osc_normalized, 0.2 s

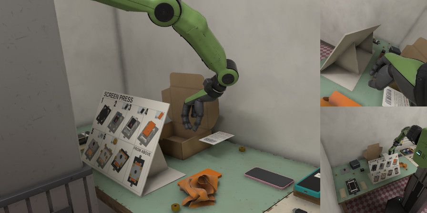R -38 -551 160, 2 25 -97, 100 8 4, 14, tips 15 32 125, 24 61 125, 6 61 125, -10 40 66. Base. Camera -868 127 528, 80 -54 -26, -58 -81 -10

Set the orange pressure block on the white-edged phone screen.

[-0.003, 0.002, 0.001, 0.000, 0.000, 0.000, 0.71, 0.000, 0.000, 0.000, 0.000, 0.000, 0.000, 0.000, 0.000, 0.000, 0.000, 0.000, 0.000, -0.210, 0.004, -0.055]
